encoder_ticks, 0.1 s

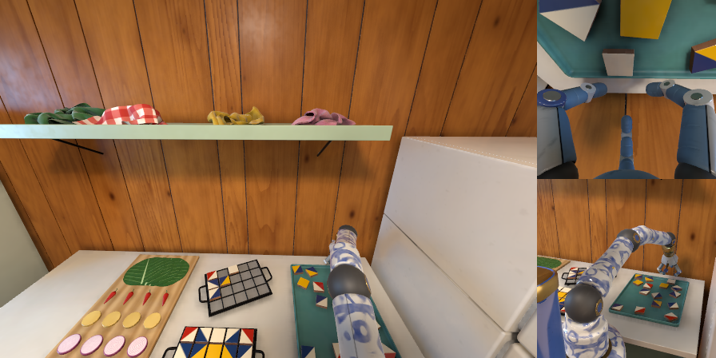R joints 1 68 -30 46 39 47 -87, 792 -146 68, 44 -5 -90, 47 86 19, 60, tips 0 -38 140, 33 19 140, -33 19 140. Torso joints 504. Base. Camera 33 154 768, 94 3 -35, 4 -100 0
2063,2818,1710,2567,2494,2586,1054,60,0,-38,140,33,19,140,-33,19,140,504,0,0,2048

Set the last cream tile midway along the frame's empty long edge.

2067,2820,1716,2577,2496,2574,1045,60,0,-38,140,33,19,140,-33,19,139,503,0,0,2048
